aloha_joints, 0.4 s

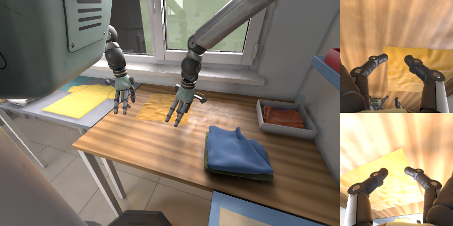R joints 81 50 -124 105 -43 -15 -9, 444 -252 54, 8 12 -99, -85 53 0, 31, tips 0 -25 145, 23 103 129, 0 23 147, -23 102 129. L joints 81 12 -115 84 -56 -4 -29, 497 13 82, 0 -10 -99, 98 -19 2, 31, tips 0 25 145, 23 -103 129, 0 -24 146, -23 -103 129. Torso joints 837. Base. Camera -160 -244 482, 81 8 -58, 6 -100 -5
[1.421, 0.209, -2.015, 1.475, -0.983, -0.070, -0.498, 0.25, 0.000, 0.025, 0.145, 0.023, -0.103, 0.129, 0.000, -0.024, 0.146, -0.023, -0.103, 0.129, 1.412, 0.871, -2.156, 1.838, -0.753, -0.258, -0.153, 0.24, 0.000, -0.025, 0.145, 0.023, 0.103, 0.129, 0.000, 0.023, 0.147, -0.023, 0.102, 0.129, 0.837, 0.000, 0.000, 0.000]

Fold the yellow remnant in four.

[1.376, 0.166, -2.021, 1.424, -0.965, -0.090, -0.485, 0.25, 0.000, 0.024, 0.145, 0.023, -0.102, 0.129, 0.000, -0.024, 0.146, -0.023, -0.102, 0.129, 1.431, 0.836, -2.166, 1.797, -0.784, -0.204, -0.389, 0.24, 0.000, -0.026, 0.145, 0.023, 0.103, 0.129, 0.000, 0.023, 0.147, -0.023, 0.103, 0.129, 0.836, 0.000, 0.000, 0.000]
